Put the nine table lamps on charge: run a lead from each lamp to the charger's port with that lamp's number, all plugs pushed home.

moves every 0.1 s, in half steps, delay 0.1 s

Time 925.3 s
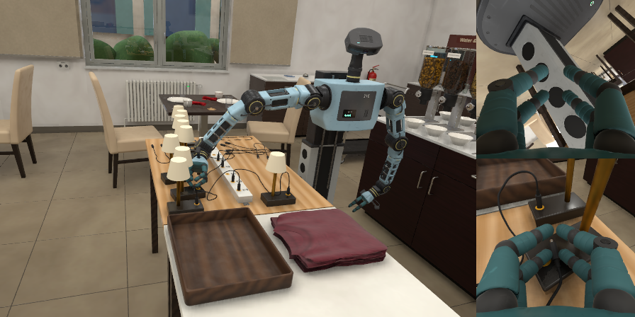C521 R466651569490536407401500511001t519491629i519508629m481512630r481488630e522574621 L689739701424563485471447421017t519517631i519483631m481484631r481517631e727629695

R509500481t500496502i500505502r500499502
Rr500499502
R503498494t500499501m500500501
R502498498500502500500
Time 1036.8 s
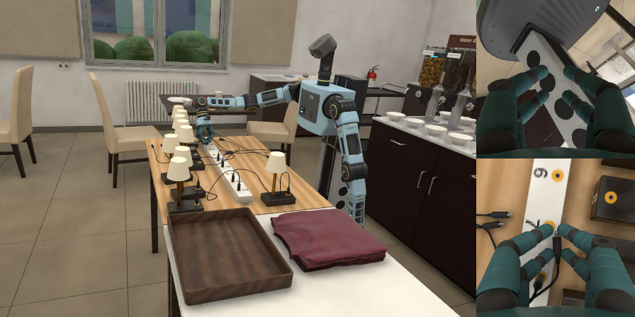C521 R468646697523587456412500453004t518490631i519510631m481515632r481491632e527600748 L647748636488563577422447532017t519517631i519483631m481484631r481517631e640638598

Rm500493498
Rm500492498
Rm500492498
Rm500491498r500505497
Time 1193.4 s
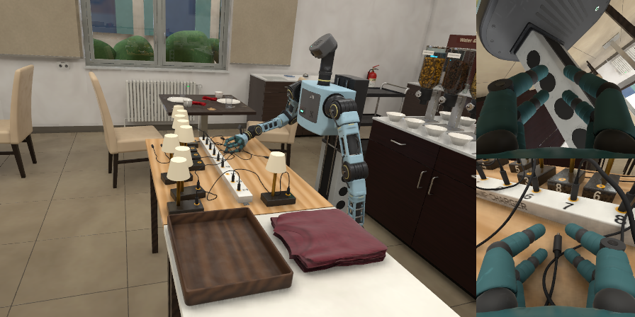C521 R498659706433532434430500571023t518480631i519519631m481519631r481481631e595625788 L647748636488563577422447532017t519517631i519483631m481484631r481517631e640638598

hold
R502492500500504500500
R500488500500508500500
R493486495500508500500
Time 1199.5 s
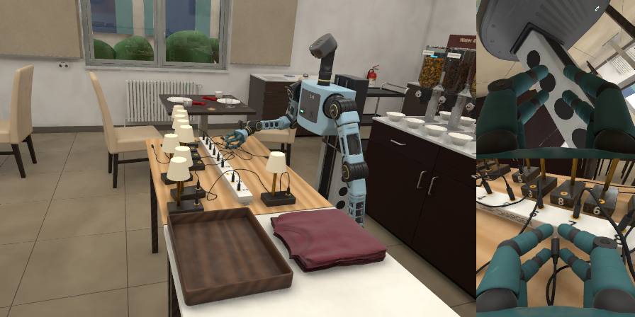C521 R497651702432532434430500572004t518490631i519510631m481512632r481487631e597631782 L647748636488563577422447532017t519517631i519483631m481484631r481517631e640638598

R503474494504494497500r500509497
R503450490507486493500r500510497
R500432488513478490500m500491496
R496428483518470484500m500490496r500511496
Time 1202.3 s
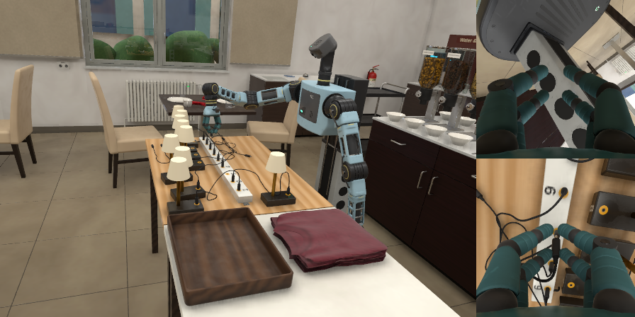C521 R475631690509598483412500452004t518490631i519510631m481512632r481488632e526597747 L647748636488563577422447532017t519517631i519483631m481484631r481517631e640638598

R474504501527460522500
R474504501525462523500
R471504502525462523500m500481491r500519491
R469506502523460525500
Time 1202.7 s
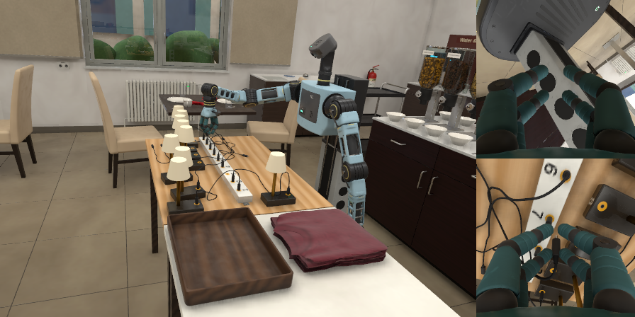C521 R469632691499600501426500432004t518490631i519510631m481512632r481489632e524592741 L647748636488563577422447532017t519517631i519483631m481484631r481517631e640638598

R467506504521460525500
R465510506521460527500m500480491
R461514507519460527500r500520491
R457520508516460528500r500520490
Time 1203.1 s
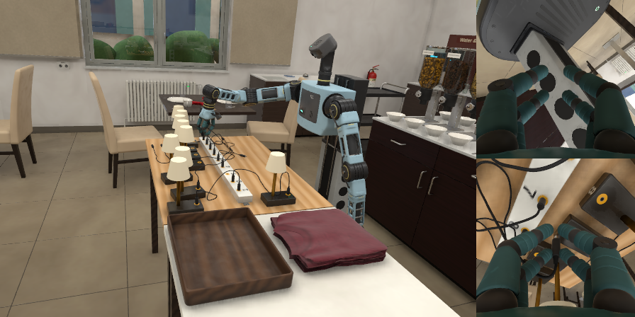C521 R464633691484598512443501418004t518490631i519510631m481512632r481489632e524591740 L647748636488563577422447532017t519517631i519483631m481484631r481517631e640638598

R452530510515462526500m500479490
R450540510511466526500
R452548510508474519500
R459548507504480515500r500521490
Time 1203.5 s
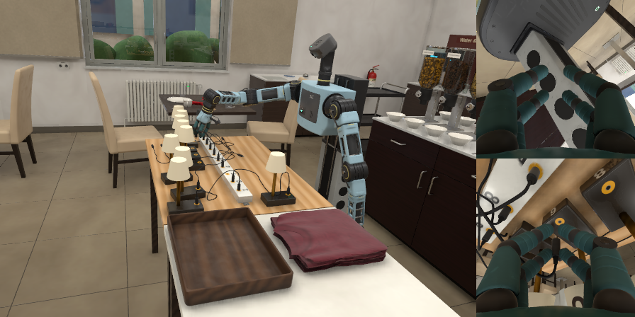C521 R456637692470594515459501409004t518490631i519510631m481512632r481488632e524592741 L647748636488563577422447532017t519517631i519483631m481484631r481517631e640638598

R473534505m500478489r500521489
hold
R496508503r500522489
hold
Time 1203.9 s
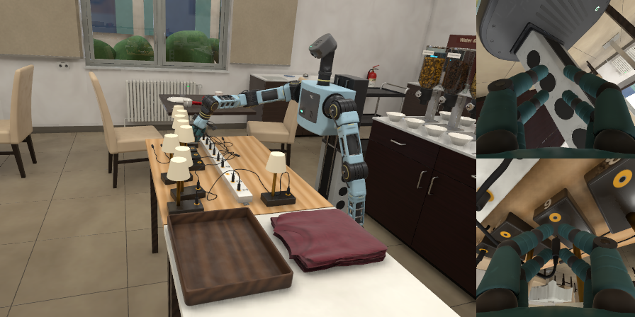C521 R451643693463592514467501406004t518490631i519510631m481512632r481489632e525594740 L647748636488563577422447532017t519517631i519483631m481484631r481517631e640638598

Rm500477489
hold
Rr500522488
Rm500477488r500523488
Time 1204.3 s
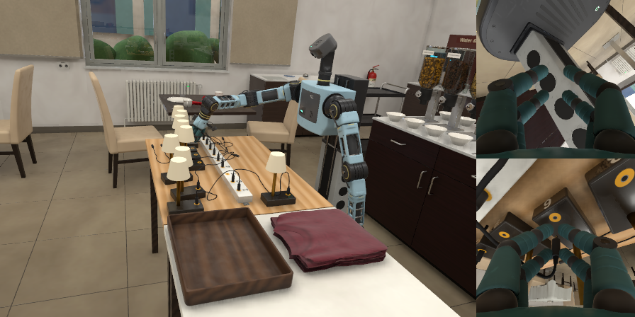C521 R450643693463592514467500406004t518490631i519510631m481511632r481489632e525595741 L647748636488563577422447532017t519517631i519483631m481484631r481517631e640638598

R504498501m500476488
hold
hold
hold
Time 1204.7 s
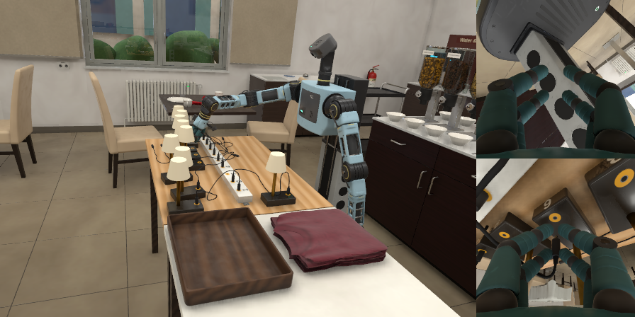C521 R451643693463592514467500406004t518490631i519510631m481511632r481489632e525595741 L647748636488563577422447532017t519517631i519483631m481484631r481517631e640638598

R516516498504500502500r500524487
R527532495506500503500m500475487
R525536495506500503500
R516530498504500502500
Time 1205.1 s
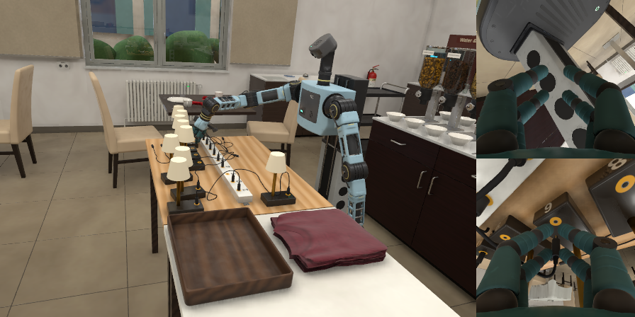C521 R452645693462591515467502406004t518490631i519510631m481511632r481489632e525596741 L647748636488563577422447532017t519517631i519483631m481484631r481517631e640638598

R508522499r500525487
R504516501r500525486
R502512502m500474486
R502510502
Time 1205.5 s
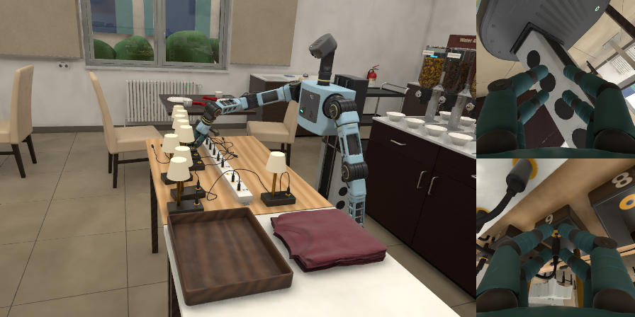C521 R454650693461591516467503406004t518490631i519510631m481511632r481489632e526598741 L647748636488563577422447532017t519517631i519483631m481484631r481517631e640638598

hold
Rr500526486
Rm500473486
hold
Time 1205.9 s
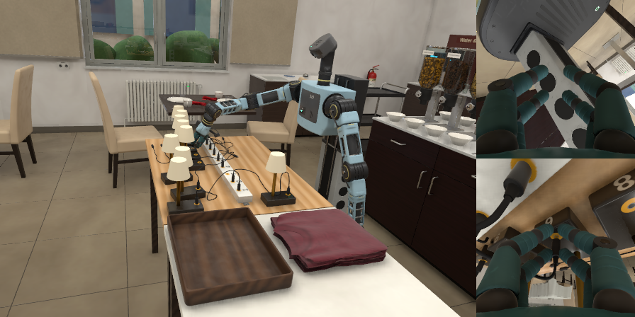C521 R454651692461591516467503406004t518490631i519510631m481511632r481489631e526599741 L647748636488563577422447532017t519517631i519483631m481484631r481517631e640638598

Rm500473485r500526485
hold
Rr500527485
R498504502499500492500m500472485
R496508503498500486500
R496510503
R498512504m500472484r500527484
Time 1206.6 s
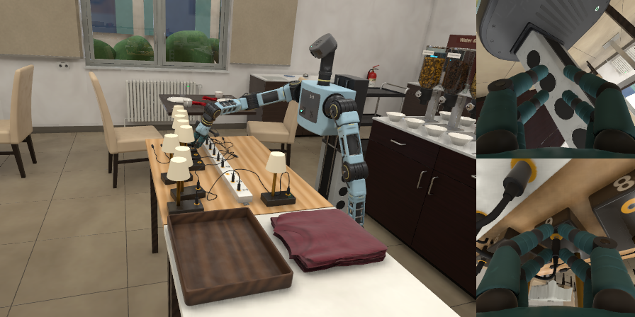C521 R454651693465592516467504406004t518490631i519510631m481511632r481489631e526598739 L647748636488563577422447532017t519517631i519483631m481484631r481517631e640638598

R500514502
R499514504m500471484r500528484
R499514504
hold
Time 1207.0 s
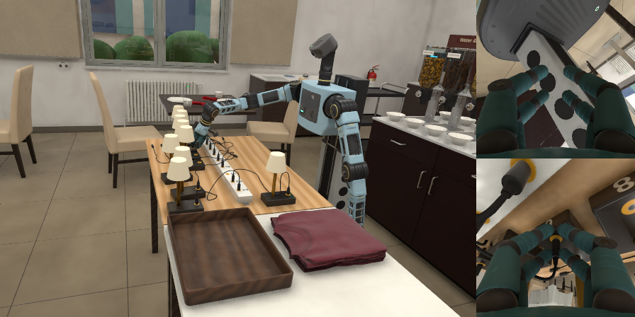C521 R454652692466593516467504406004t518490631i519510631m481511631r481489631e526598739 L647748636488563577422447532017t519517631i519483631m481484631r481517631e640638598

R499512504501500496500m500471484
hold
Rr500529484
hold
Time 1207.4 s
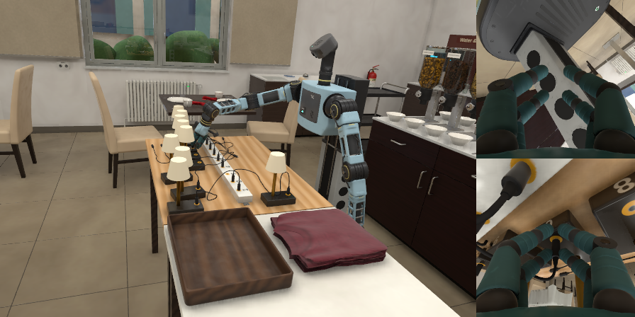C521 R454652692466593516467504406004t518490631i519510631m481511631r481489631e526598738 L647748636488563577422447532017t519517631i519483631m481484631r481517631e640638598

hold
R498514504m500470483
Rr500530483
R498516504
R497516506
R499512504
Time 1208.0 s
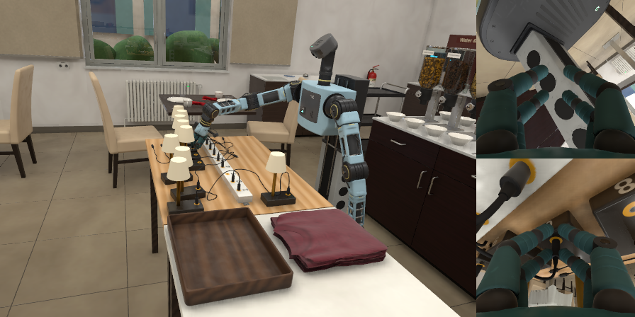C521 R454653692467593516467504406004t518490631i519510631m481511631r481489631e526598738 L647748636488563577422447532017t519517631i519483631m481484631r481517631e640638598

R499514504
Rr500531483
R499514504m500469483
hold
Rm500469482
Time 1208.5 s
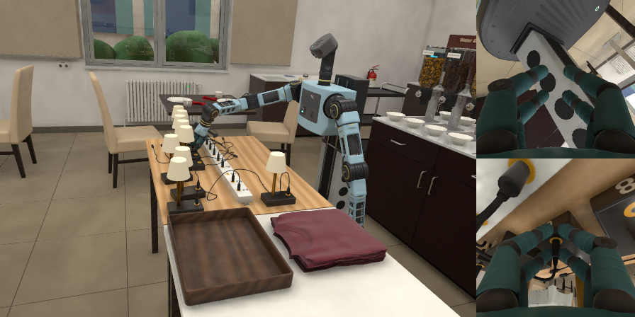C521 R454653693466593516467504406004t518490631i519510631m481511631r481488631e526598738 L647748636488563577422447532017t519517631i519483631m481484631r481517631e640638598

R499508504r500532482
R499502504
R501498504
R502494502
Rr500533481
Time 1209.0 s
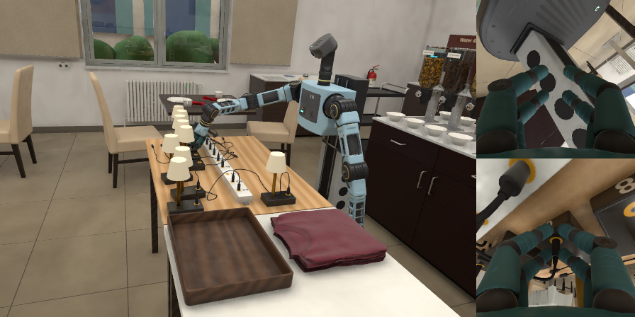C521 R454653693467593516467505406004t518490631i519510631m481511631r481489632e526598738 L647748636488563577422447532017t519517631i519483631m481484631r481517631e640638598

hold
Rm500468482
R502496502m500468481
Rr500533480
hold
Rm500467480
R502500502r500533479
R502504502t500494500i500506500m500472482r500528481
Rt500483500i500517501m500484487r500516486
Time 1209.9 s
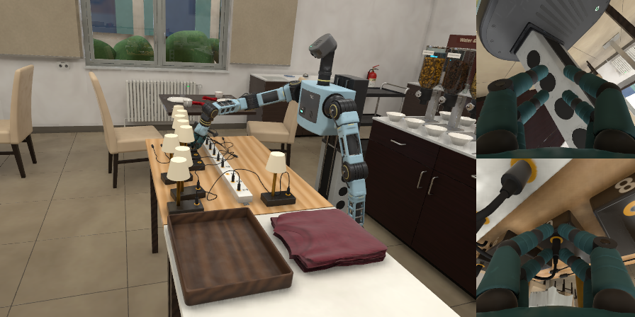C521 R454652693468593516467505406004t518490631i519510631m481511632r481489632e526598738 L647748636488563577422447532017t519517631i519483631m481484631r481517631e640638598

Rm500487488r500513487
Rm500489489r500511489
R502500500i500514502m500491492r500508492
Ri500515502m500493494r500505495
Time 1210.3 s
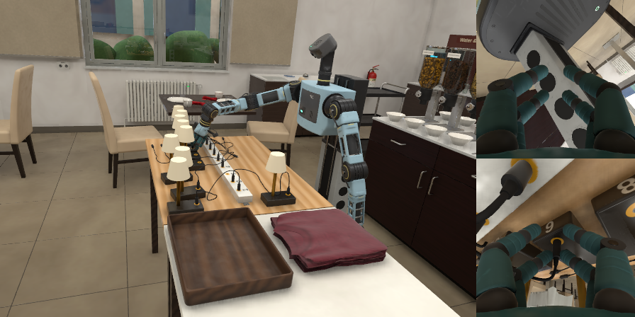C521 R454653693468593516467505406027t518474631i519517629m481513627r481489627e526598738 L647748636488563577422447532017t519517631i519483631m481484631r481517631e640638598

Ri500517502m500495496r500502497
Ri500518502m500498498r500499499
Ri500505501m500501500r500497501
Ri500497500m500504502r500495502
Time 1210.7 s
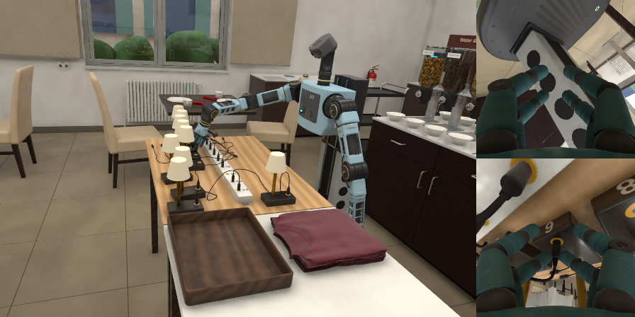C521 R454653693468593516467505406042t518473631i519531631m481512625r481487625e526598738 L647748636488563577422447532017t519517631i519483631m481484631r481517631e640638598

Rm500507503r500493503
R504494501i500496500m500511505r500491504e498492504
R506486499m500511504r500491504
R512464498r500492503
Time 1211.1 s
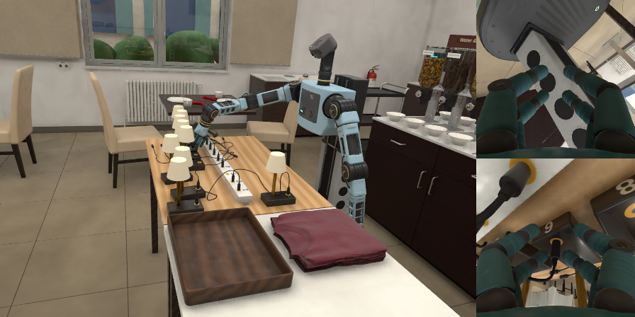C521 R454653693468593516467505406039t518473631i519528631m481520629r481479629e525598738 L647748636488563577422447532017t519517631i519483631m481484631r481517631e640638598

R519438494i500499500m500505501r500494502
R527410495496500498500r500495502
R532390500495502491500r500497501
R538394515490506481500r500499500
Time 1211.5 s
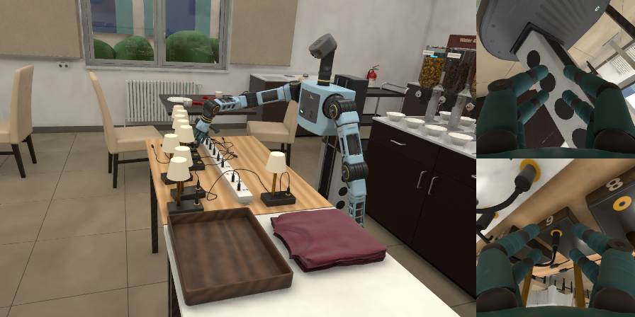C521 R457643692468593515467504406038t518473631i519527631m481526631r481472631e524594742 L647748636488563577422447532017t519517631i519483631m481484631r481517631e640638597

R547410526486510468500t500505500i500495500m500496501r500506500
R559440530483514459500
R571464525481516457500t500505500i500495500m500496500r500506500
R583480517479518457500t500503499i500495499m500495499r500505498e504500535
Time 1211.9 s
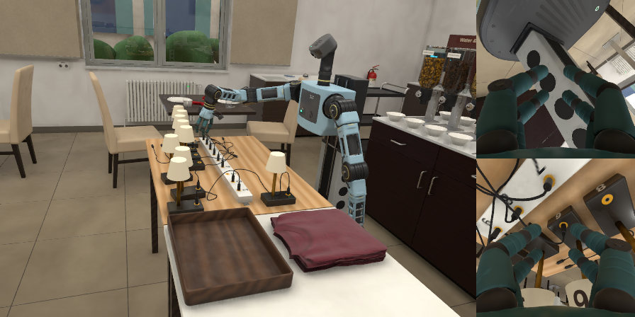C521 R464630695483598509462502407030t518477631i519523631m481524631r481476632e524591746 L647748636488563577422447532017t519517631i519483631m481484631r481517631e640638597

R592488508479520457500t500508497i500488496m500488496r500512496e505500539
R597490498477522457500t500501500i500499500m500499500r500501500e506494545
R600492493477524457500t500498501r500498501e508492547
R600494489475524456500e510494550
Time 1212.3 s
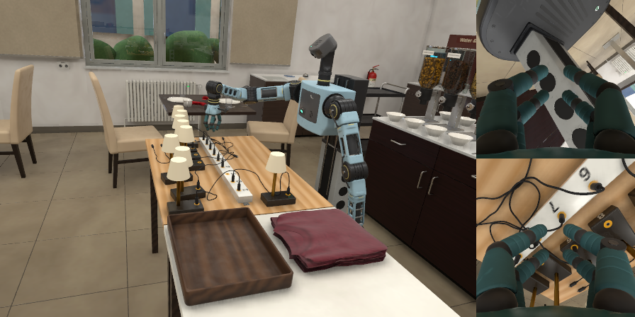C521 R477628695502600499454501411017t518483629i519516629m481517629r481484629e525591751 L647748636488563577422447532017t519517631i519483631m481484631r481517631e640638598

R599496487475524458500
R593498486473524458500
R586502487473524458500
R576512488471524460500
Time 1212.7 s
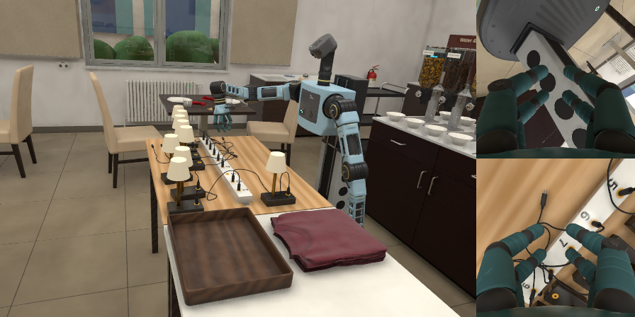C521 R494628692524595482442500419025t518479631i519520631m481521631r481480631e528593761 L647748636488563577422447532017t519517631i519483631m481484631r481517631e640638597

R568524491469522462500
R559546494469520462500
R551568497468520464500
R536590499472516470500
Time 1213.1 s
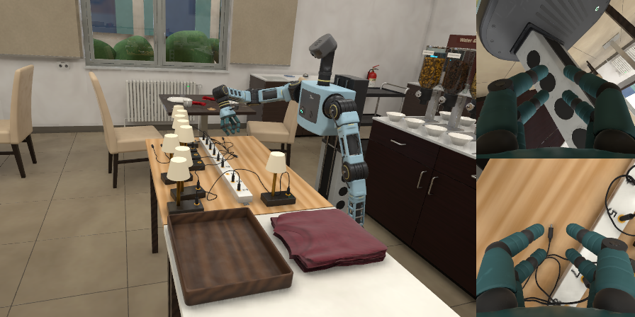C521 R505632690540584464433500426025t518479631i519520631m481521631r481479631e533600768 L647748636488563577422447532017t519517631i519483631m481484631r481517631e640638597

R524600501479514477500
R514594502486508486500
R508578503491506491500
R504550502
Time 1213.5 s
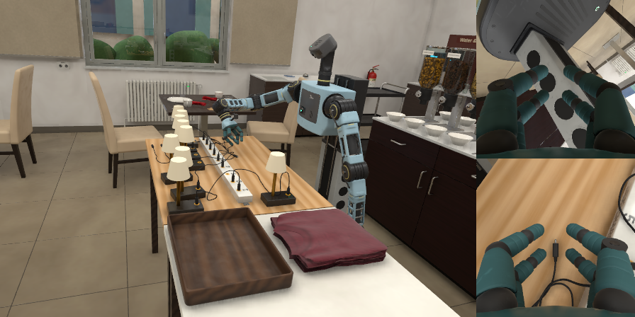C521 R508646690547574452428500431025t518479631i519520631m481521631r481479631e538607770 L647748636488563577422447532017t519517631i519483631m481484631r481517631e640638597

R502526502
R502510500
hold
hold
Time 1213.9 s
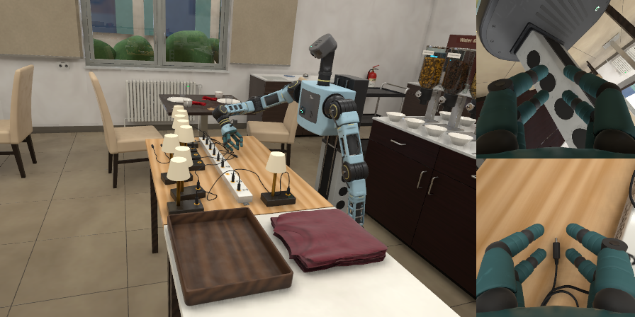C521 R509651690547573450427500432025t518479631i519520631m481521631r481479631e538608770 L647748636488563577422447532017t519517631i519483631m481484631r481517631e640638597

hold
R502514502
R502530502500502500500
R502538502
